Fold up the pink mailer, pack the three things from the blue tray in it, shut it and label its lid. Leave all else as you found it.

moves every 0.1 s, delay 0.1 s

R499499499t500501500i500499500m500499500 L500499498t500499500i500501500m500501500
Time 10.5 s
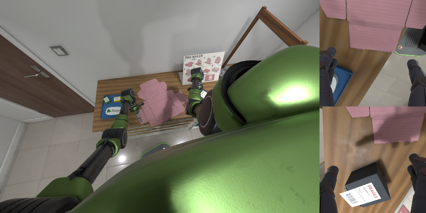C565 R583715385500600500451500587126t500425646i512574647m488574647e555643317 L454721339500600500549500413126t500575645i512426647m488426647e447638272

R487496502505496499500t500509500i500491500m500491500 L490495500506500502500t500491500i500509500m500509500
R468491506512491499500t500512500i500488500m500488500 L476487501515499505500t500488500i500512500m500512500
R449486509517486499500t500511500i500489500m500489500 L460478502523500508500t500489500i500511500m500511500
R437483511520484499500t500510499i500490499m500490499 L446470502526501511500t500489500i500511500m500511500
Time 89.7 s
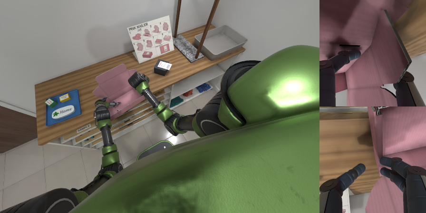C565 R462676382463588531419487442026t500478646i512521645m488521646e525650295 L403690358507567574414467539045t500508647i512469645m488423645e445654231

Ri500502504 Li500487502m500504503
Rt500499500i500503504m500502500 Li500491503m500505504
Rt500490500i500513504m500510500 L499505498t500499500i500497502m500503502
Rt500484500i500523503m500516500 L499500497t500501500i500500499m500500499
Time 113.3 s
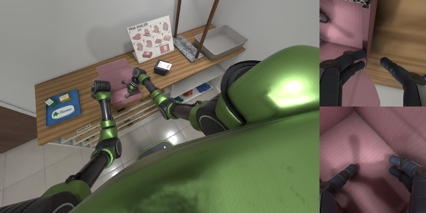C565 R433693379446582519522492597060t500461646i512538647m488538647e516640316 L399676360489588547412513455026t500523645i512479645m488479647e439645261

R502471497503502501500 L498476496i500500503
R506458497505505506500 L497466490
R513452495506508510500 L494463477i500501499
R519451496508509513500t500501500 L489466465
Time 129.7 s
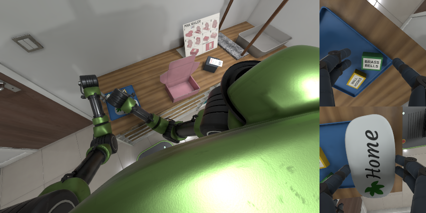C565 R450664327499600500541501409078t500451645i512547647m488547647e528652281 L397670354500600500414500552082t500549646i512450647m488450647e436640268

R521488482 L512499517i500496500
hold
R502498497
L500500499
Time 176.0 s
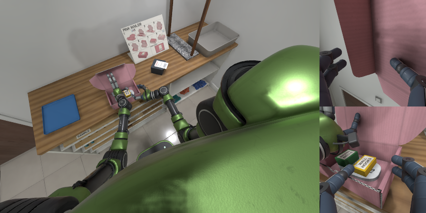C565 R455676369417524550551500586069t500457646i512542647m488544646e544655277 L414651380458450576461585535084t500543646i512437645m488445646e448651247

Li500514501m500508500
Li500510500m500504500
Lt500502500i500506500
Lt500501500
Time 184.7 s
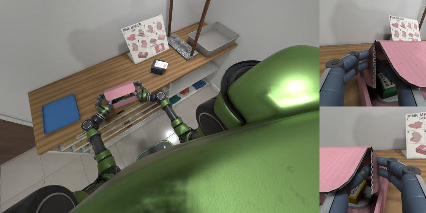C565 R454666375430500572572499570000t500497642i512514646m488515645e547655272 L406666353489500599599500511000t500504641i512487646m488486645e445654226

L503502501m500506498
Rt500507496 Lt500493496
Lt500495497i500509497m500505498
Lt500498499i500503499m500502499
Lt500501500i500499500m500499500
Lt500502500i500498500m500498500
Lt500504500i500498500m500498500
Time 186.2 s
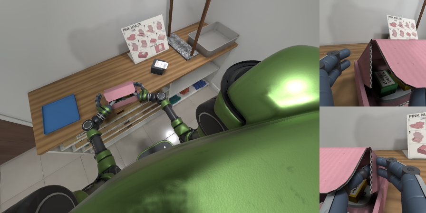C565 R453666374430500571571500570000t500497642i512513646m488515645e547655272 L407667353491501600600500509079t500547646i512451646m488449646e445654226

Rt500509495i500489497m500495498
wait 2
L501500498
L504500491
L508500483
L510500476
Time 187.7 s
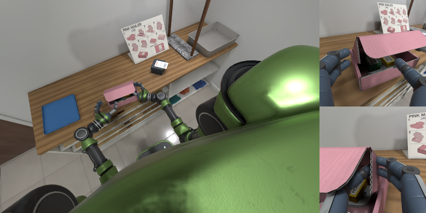C565 R453666375430500571571500570000t500497642i512514646m488515645e546655272 L417658334503525597600505496082t500550645i512451647m488450646e452655217

L520465521481517505500
L521475528484517506500
L521484533487517506500
L520491536489516506500
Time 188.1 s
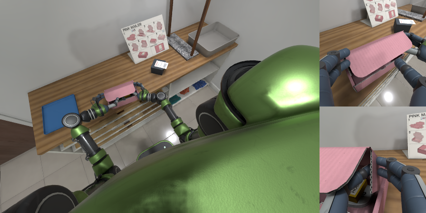C565 R453666374430500571571500570000t500497642i512513646m488515645e546655272 L423649340516542589597508479082t500550645i512451647m488450646e443654228

Rt500510494 L520495536490515505500
L517499532492513505500
L514504526494511504500
L509510517496507503500
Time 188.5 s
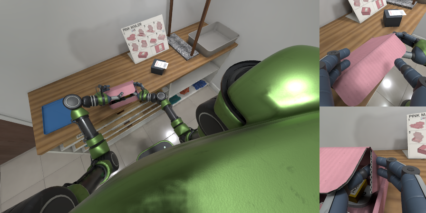C565 R453666374430500571571500570000t500497642i512514646m488515645e547655272 L430647351528554579592510461082t500550645i512451647m488450646e436650244

L505515510
L501518504
L500518502
L500513500
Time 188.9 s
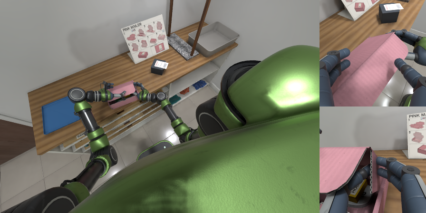C565 R453666374430500571571500570000t500497642i512514646m488515645e547655272 L432652356531558576589511455082t500550645i512451647m488450646e435649249

hold
L500502499
hold
hold
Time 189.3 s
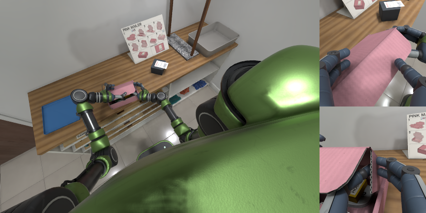C565 R453666374430500571571500570000t500497642i512514646m488515645e547655272 L432655356531558576589511455082t500550645i512451647m488450646e435649248

hold
hold
L499499499
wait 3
Rt500508495i500492498m500497499
Rt500503499i500497500m500499500
Rt500499500i500501500m500501500
Rt500498500i500502500m500502500
Rt500497500i500503500m500503500
Rt500496500i500503500m500504500
Rt500486502i500508499m500510500
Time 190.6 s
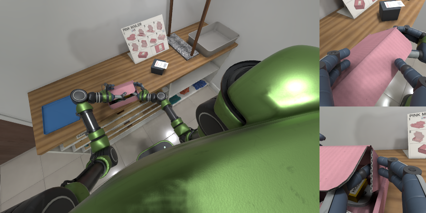C565 R453666374429500571571500571007t500494642i512517647m488518646e547655272 L432655356531558576589511455082t500550645i512451647m488450646e435649248

Rt500485503i500508500m500508501 Lm500501500
Rt500487503i500504500m500504501
Rm500498501
Rt500496501i500499500
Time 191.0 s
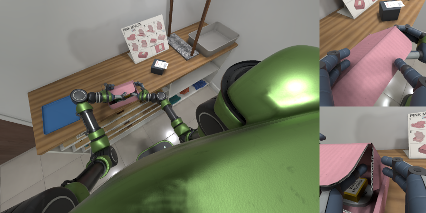C565 R453666374429500571571500571029t500479645i512524646m488525646e547655272 L432655356531557576589511455082t500550645i512451647m488450646e435649248

Rm500498500
R502499498
R505499490
R509498481 Lm500502500
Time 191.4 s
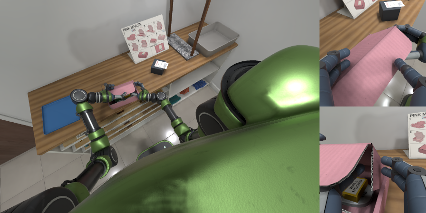C565 R454666374429500571571500571030t500476646i512523646m488523647e547655271 L432655356531558576589511455082t500550645i512451647m488450646e435649248

R512498473
R515498473499500500500
R525499486495500498500
R534499502490500496500 L500500499
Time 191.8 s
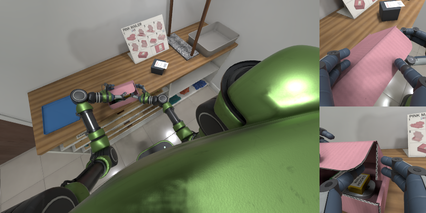C565 R457666366429501571571500571030t500476646i512523646m488523647e551654263 L432655356531557576589511455082t500550645i512451647m488450646e435649248

R538497518484501494500 Lm500502501
R534496527480502492500
R519492534476503489500 L500500499500501500500
R503489539473504487500
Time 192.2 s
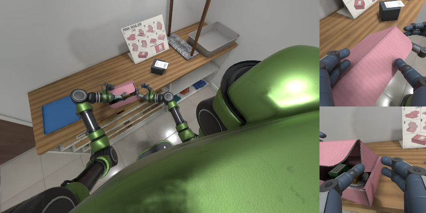C565 R468666372430518570571507570030t500476646i512523646m488523647e549654265 L432655356531557576589511455082t500550645i512451647m488451647e435649249

R490485543471505486500 Lm500502500
R481485543470506486500 L500501499
R471487540470507486500
R461491535471509486500
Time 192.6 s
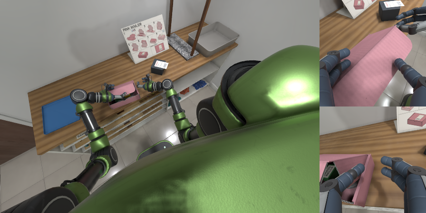C565 R466663385439550562577517562030t500476646i512523646m488523647e541654285 L432655356532557575588511454082t500550645i512451647m488451647e435649249

R451496529473510487500 L500500499
R444500523475510488500
R440503519477510488500
R439505516478510489500 L500501499m500501499
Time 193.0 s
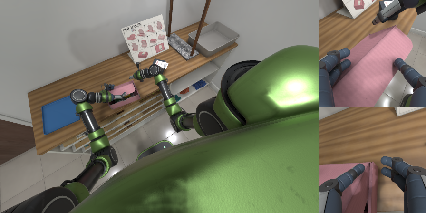C565 R450662395454575548585522547030t500476646i512523646m488523647e528647305 L432655356532558575588511454082t500550645i512451647m488451647e435649248

R441508514480510489500
R445512510483508491500 L500501498
R452518504488506494500 L500500498500500500500
R461525497493503497500 L499500498
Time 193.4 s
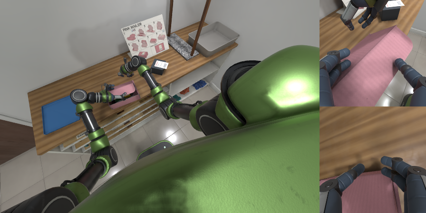C565 R431666399469589534592520533030t500476646i512523646m488523647e513636318 L432655356532557575588511454082t500550645i512451647m488452646e435649248

R468529492
R474530490 Lm500500501
R484526487 L500500499
R493520487 L500501499500500501500m500500501
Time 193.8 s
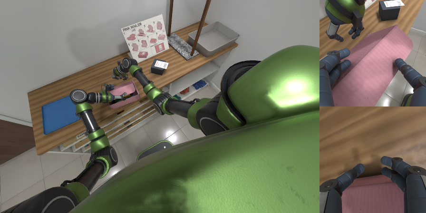C565 R421676397471591530593519531030t500476646i512523646m488523647e508634319 L431655355532557575588511454082t500550645i512451647m488451646e435649248

R499512489 L500505501501500507500
R501505493500500500500 L500510504502500514500
L500513507502498516500
L498513509502496516500
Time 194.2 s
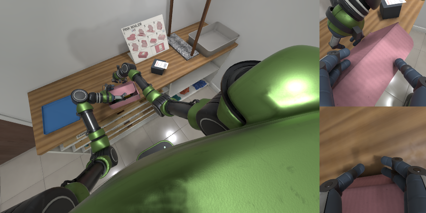C565 R420680394471591531593519531030t500476646i512523646m488523647e509635317 L431657356528559576587517454082t500550645i512451647m488451647e436649248

L496512511502492513500
L495512511503489511500t500500501
L496514507505487510500
L498517502508486508500
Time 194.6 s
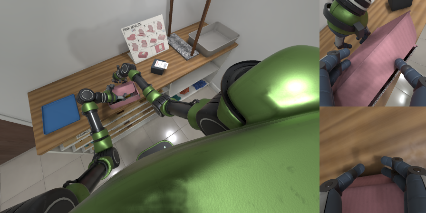C565 R420680394471591530593519531030t500476646i512523646m488523647e509635317 L430661360513560579586532461082t500550645i512451647m488451647e438650247

L500519495510489506500
L503521490509494502500t500497500i500502500m500502500
L503518488507497497500t500494500i500504500m500504500
L503514488505498493500i500504500
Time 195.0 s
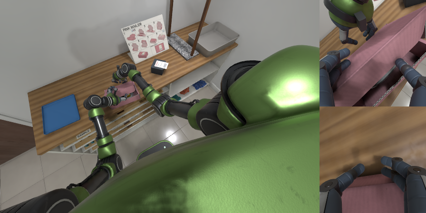C565 R419680394471591530593519531029t500476646i512523646m488523647e508635317 L429667359499553585588541475083t500551646i512451647m488450647e443653237

L502510488503499490500t500494500i500504500m500506500
L501508489502499489500t500494500i500503500m500506500
Lt500494500i500503500m500507500
R501499499 L500503494501499495500t500497500i500501500m500505500
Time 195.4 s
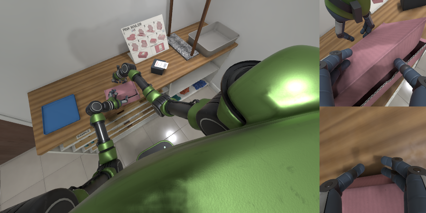C565 R420680394471591530593519531029t500476646i512523646m488523647e508635317 L430670356504549587591534477078t500548646i512456647m488450647e444653233

Lt500499500i500498500m500504500
Lt500501500i500497500m500503500
Li500496500m500502500
Lt500501500
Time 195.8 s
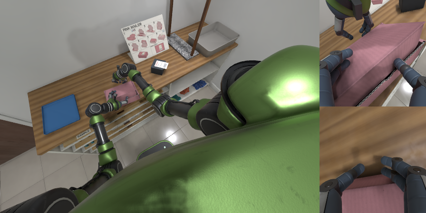C565 R420680394471591530593519531029t500476646i512523646m488523647e509635317 L430671355505549587592533477080t500549645i512454647m488450647e444654232

hold
Li500498500m500502500
Rm500501500
Lt500500501m500501500
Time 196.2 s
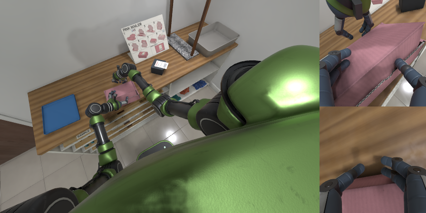C565 R420680394471591530593519531029t500476646i512523646m488523647e509635317 L430671355505549587592533477082t500550645i512452647m488449647e444654232

L501500497500496495500m500502500
L501500493500492489500t500498500i500501500m500504500
L501502489500490484500t500494500i500503500m500506500
L501504486500489482500
